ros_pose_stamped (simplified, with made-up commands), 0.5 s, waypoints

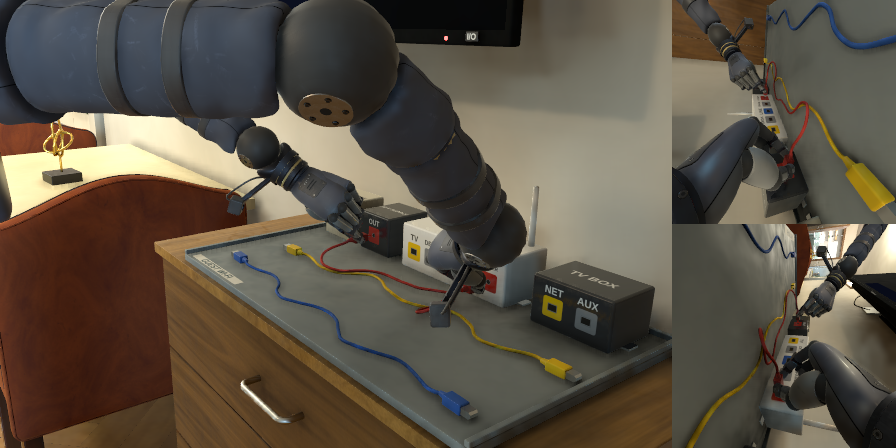R 652 -319 901, 75 11 -66, -6 99 9, 0, tips 18 40 124, 17 64 125, 6 45 63, -10 43 56, -22 42 51. L 660 -48 900, 69 -10 -72, 10 99 -4, 2, tips 14 -34 124, 16 -59 126, 7 -45 63, -10 -43 56, -22 -41 51. Base. Camera -27 -876 1247, 59 75 -29, 79 -61 0
right_pose: {position: {x: 0.6525, y: -0.3193, z: 0.9010}, orientation: {x: -0.009, y: 0.910, z: 0.055, w: 0.410}}
right_gripper: {position: 0.0000}
right_thumb: {thumb_x: 0.0175, thumb_y: 0.0401, thumb_z: 0.1238}
right_index: {index_x: 0.0171, index_y: 0.0636, index_z: 0.1248}
right_middle: {middle_x: 0.0061, middle_y: 0.0453, middle_z: 0.0628}
right_ring: {ring_x: -0.0101, ring_y: 0.0434, ring_z: 0.0555}
right_little: {little_x: -0.0221, little_y: 0.0420, little_z: 0.0510}
left_pose: {position: {x: 0.6603, y: -0.0479, z: 0.9004}, orientation: {x: 0.041, y: 0.926, z: -0.036, w: 0.374}}
left_gripper: {position: 0.0023}
left_thumb: {thumb_x: 0.0142, thumb_y: -0.0344, thumb_z: 0.1242}
left_index: {index_x: 0.0156, index_y: -0.0589, index_z: 0.1256}
left_middle: {middle_x: 0.0067, middle_y: -0.0446, middle_z: 0.0631}
left_ring: {ring_x: -0.0101, ring_y: -0.0430, ring_z: 0.0556}
left_little: {little_x: -0.0219, little_y: -0.0414, little_z: 0.0511}
base: {forward: 0.0000, left: 0.0000, turn_left: 0.000}

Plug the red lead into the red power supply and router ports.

right_pose: {position: {x: 0.6522, y: -0.3208, z: 0.9019}, orientation: {x: 0.011, y: 0.908, z: 0.047, w: 0.417}}
right_thumb: {thumb_x: 0.0220, thumb_y: 0.0684, thumb_z: 0.1096}
right_index: {index_x: 0.0205, index_y: 0.0359, index_z: 0.1131}
right_middle: {middle_x: 0.0061, middle_y: 0.0446, middle_z: 0.0626}
right_ring: {ring_x: -0.0102, ring_y: 0.0437, ring_z: 0.0553}
right_little: {little_x: -0.0214, little_y: 0.0412, little_z: 0.0509}
left_pose: {position: {x: 0.6685, y: -0.0500, z: 0.8995}, orientation: {x: 0.034, y: 0.928, z: -0.044, w: 0.369}}
left_gripper: {position: 0.0000}
left_thumb: {thumb_x: 0.0170, thumb_y: -0.0494, thumb_z: 0.1193}
left_index: {index_x: 0.0187, index_y: -0.0449, index_z: 0.1206}
left_ring: {ring_x: -0.0103, ring_y: -0.0433, ring_z: 0.0553}
left_little: {little_x: -0.0215, little_y: -0.0413, little_z: 0.0511}
